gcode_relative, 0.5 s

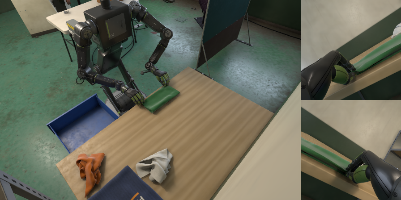R 506 -147 823, 76 11 -64, 64 0 77, 0, tips 16 38 124, 22 51 126, 5 50 126, -13 47 121, -28 49 109. L 504 94 822, 76 -11 -64, -64 0 -77, 0, tips 16 -36 124, 21 -52 126, 2 -50 127, -12 -47 121, -28 -49 109. Base. Camera 1215 -667 1849, -50 42 -76, 68 73 -5

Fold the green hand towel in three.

T1 G91 G1 X-3.5 Y0.1 Z-0.5 A0.0 B-0.4 C0.0 S0.0
T2 G91 G1 X-2.6 Y-0.2 Z-0.1 A0.0 B-0.2 C0.0 S0.0
